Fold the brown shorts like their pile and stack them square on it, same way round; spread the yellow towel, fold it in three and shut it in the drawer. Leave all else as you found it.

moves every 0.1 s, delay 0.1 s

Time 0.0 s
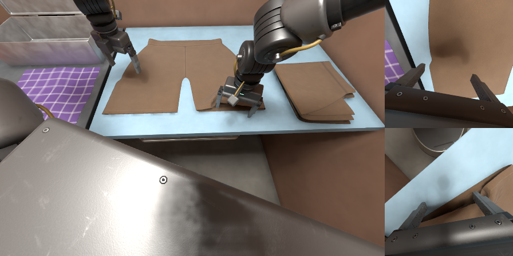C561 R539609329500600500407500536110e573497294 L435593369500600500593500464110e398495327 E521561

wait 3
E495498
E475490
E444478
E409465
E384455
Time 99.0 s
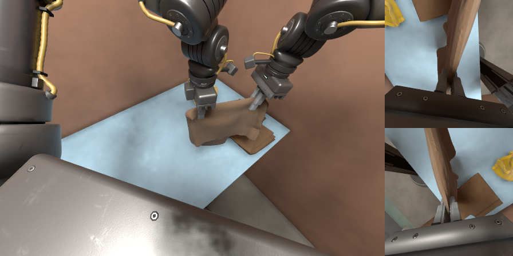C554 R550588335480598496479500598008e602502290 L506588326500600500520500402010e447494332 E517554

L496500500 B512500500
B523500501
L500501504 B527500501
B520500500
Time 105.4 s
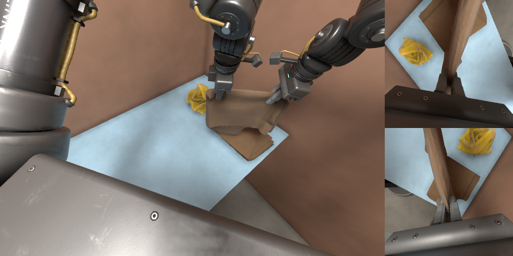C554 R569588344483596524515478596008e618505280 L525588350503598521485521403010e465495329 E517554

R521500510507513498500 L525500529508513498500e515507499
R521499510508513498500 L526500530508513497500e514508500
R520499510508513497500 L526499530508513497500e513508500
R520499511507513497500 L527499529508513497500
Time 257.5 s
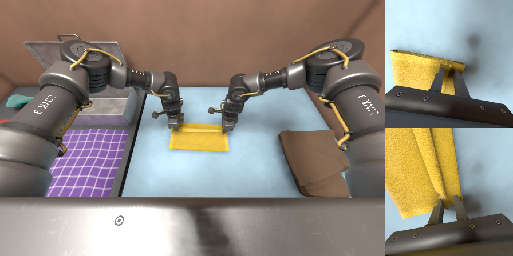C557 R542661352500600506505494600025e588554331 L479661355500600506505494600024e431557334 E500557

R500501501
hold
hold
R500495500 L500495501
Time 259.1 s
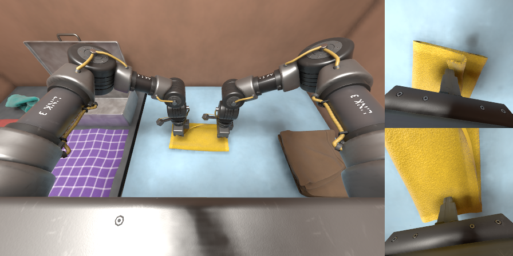C557 R535662341500600503505497600000e583554331 L485662344500600504505496600000e435558334 E500557

R500502500
R500502500
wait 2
L500502503499500500512
L500502505499500500522
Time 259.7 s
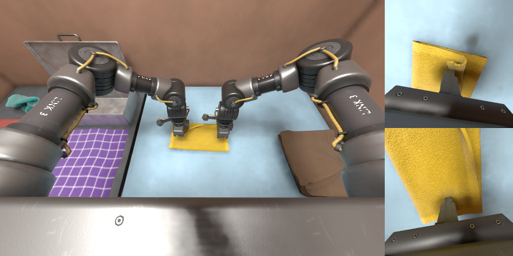C557 R535662342500600503505497600000e583555332 L485662344500600504505496600000e435559334 E500557

L500502507
L499502508500500500531
L499502507
L499502507500500500513
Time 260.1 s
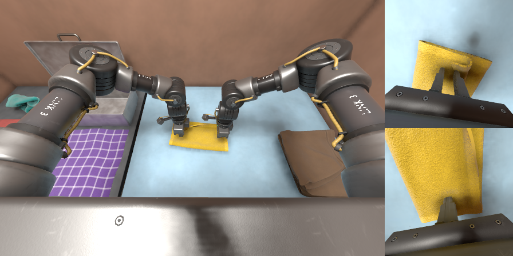C557 R535662342500600503505497600000e583555332 L485662346501600503505497600029e435559334 E500557

L500502507
L500502507500500500511
L500502507
L500502507500500501510
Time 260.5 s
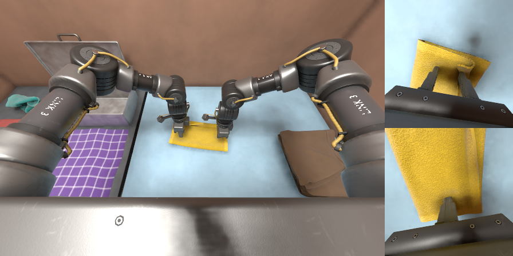C557 R535662342500600503505497600000e583555332 L486662349501600503505497600052e436559334 E500557

L499502507
L499502507500500500505
L499502506
L499502504
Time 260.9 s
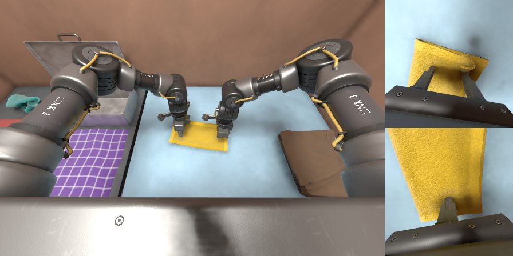C557 R535662342500600503505497600000e583555332 L486662351500600503505497600066e437559334 E500557

hold
hold
hold
R500498500 L499498502
R500494500 L499494503
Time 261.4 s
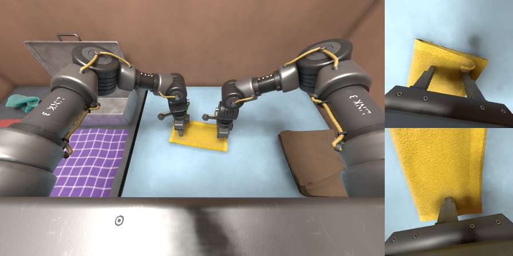C557 R535662342500600503505497600000e583555332 L486662352501600503505497600066e437559334 E500557

R500489500 L499489504
R500486500500500500520 L499486503
R501482500 L499482502
R503479500500500500540 L497479502
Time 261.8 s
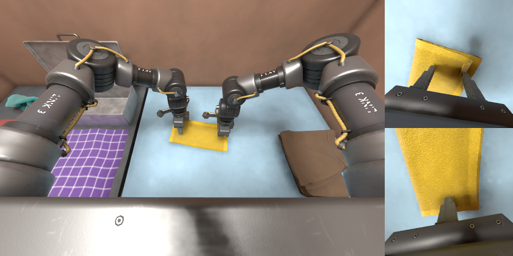C557 R535657341500600503504497600002e584552331 L485657353500600503505497600066e436556333 E500557

R506476500 L495476501
R507476500 L493477499
R505484500 L495484499
L498493499
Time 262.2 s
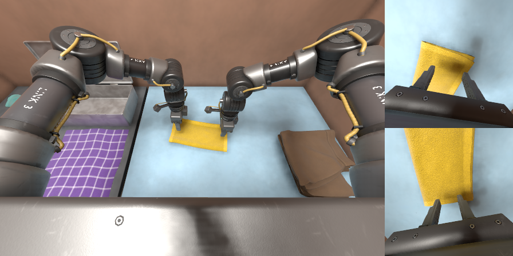C557 R537648342500600503504497600040e587545331 L483648353500600503504497600066e433549334 E500557

hold
R500500500
hold
hold
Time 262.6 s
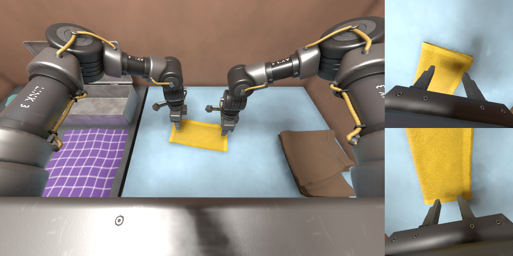C557 R538647341500600503505497600040e587544330 L483647353500600503504497600066e432548334 E500557

hold
B495500500
B487500500
B477500500
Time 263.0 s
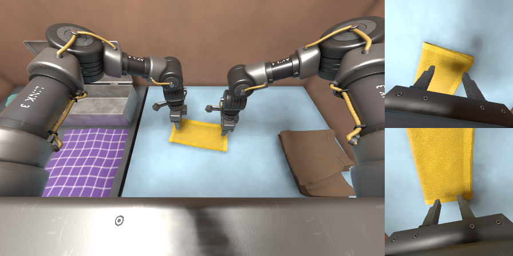C557 R538648341500600503505497600040e587544330 L483647353500600503504497600066e432548333 E500557

B467500500
B458500500
B450500500
B444500499
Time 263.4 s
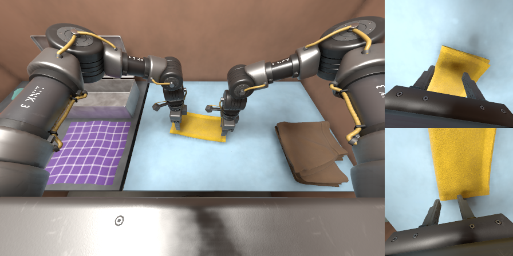C557 R538648341500600503505497600040e587544333 L483647353500600503504497600066e432548336 E500557

B438500499
B435500499
B431500500
B429500500
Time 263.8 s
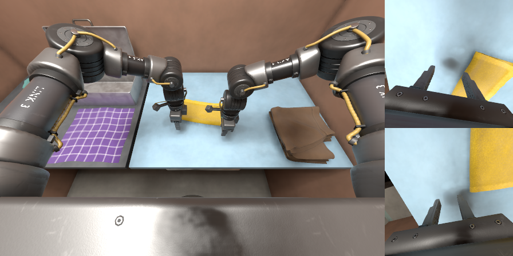C557 R538648341500600503505497600040e587544334 L483647353500600503504497600066e432548337 E500557

B429500500
B429500499
B433500499
B436500500
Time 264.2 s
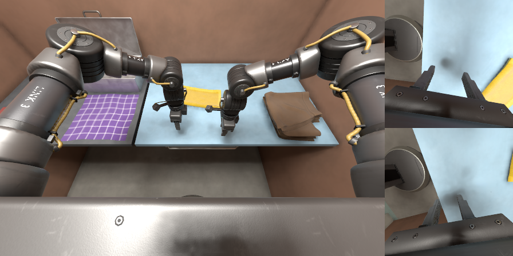C557 R538647342500600503504497600040e587544334 L483647353500600503505497600066e432548338 E500557

B442500500
B448500500
B455500500
B463500500
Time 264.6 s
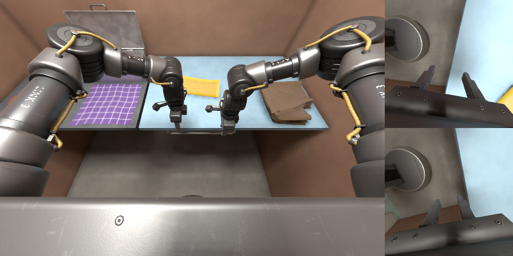C557 R538647342500600503505497600040e588544333 L483647353500600503504496600066e432548337 E500557

B472500500
B482500499
B492500500
hold
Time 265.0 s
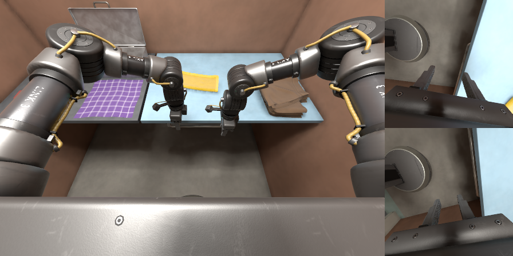C557 R538647342500600503505497600040e587544332 L483647353500600504504496600066e432548335 E500557

hold
hold
hold
L500499498
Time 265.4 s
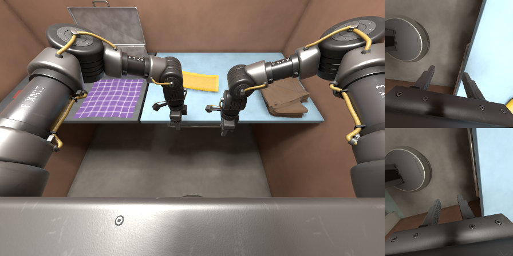C557 R538648341500600503505497600040e588544330 L483647353500600503504497600066e432548333 E500557

hold
hold
hold
hold
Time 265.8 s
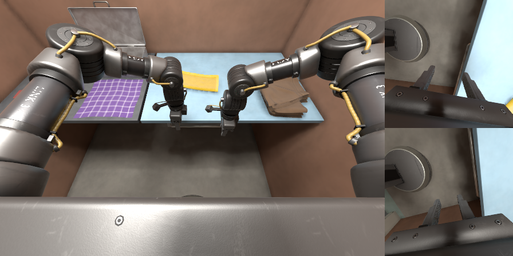C557 R538647341500600503505497600040e587544330 L483647353500600503504497600066e432548334 E500557

hold
L503508498507500500497
L506516496514500500500
L508521495518499500500
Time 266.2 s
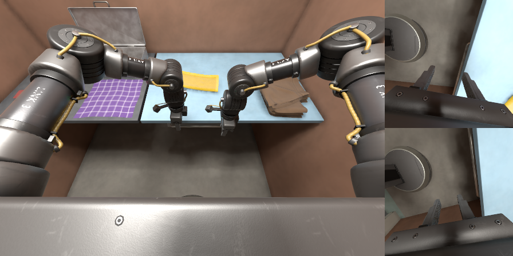C557 R538647341500600503505497600040e587544330 L484649353500600509504491599066e432549334 E500557

L508520496519499499496
L508519497519499499500
L508519498519500500500
L509518500518500500500
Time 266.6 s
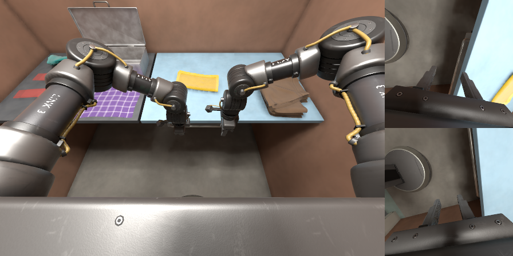C557 R538647341500600503505497600040e587544330 L487657351501594535503465594059e436556334 E500557

L508518500518499500496
L508518502518499499500
L508518503519500499500e521533492
L508517505519500500500e516541489
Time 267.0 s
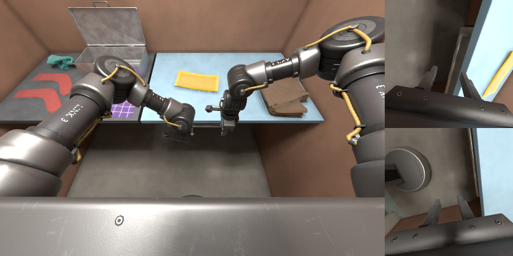C557 R538647341500600503505497600040e587544330 L490665352501582557502443582055e445566332 E500557

L508518506519499500495e512546487
L507517508518499500500e510543485
L507517509518499500500e510539484
L507517509519499500500e514534484
